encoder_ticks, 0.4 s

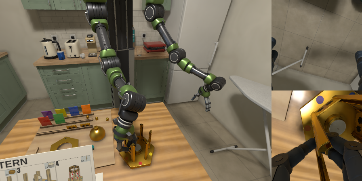R joints 3 42 52 -31 -81 -105, 733 -296 951, 4 13 -99, -25 96 12, 0, tips 0 -7 145, 12 7 146, -12 7 146. L joints 18 37 41 -13 -116 -19, 568 399 839, 0 0 -100, -100 0 0, 126, tips 0 75 145, 12 -74 147, -12 -74 147. Torso joints 707. Base. Camera 1056 -428 1484, -75 38 -54, 45 89 1
2087,2524,2644,1699,1131,855,0,0,-7,145,12,7,146,-12,7,146,2250,2470,2513,1904,730,1827,126,0,75,145,12,-74,147,-12,-74,147,707,0,0,2048

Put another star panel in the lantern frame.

2087,2529,2567,1690,1195,895,0,0,6,139,12,-7,139,-12,-5,140,2250,2470,2514,1904,729,1827,126,0,75,145,12,-74,147,-12,-74,147,707,0,0,2048
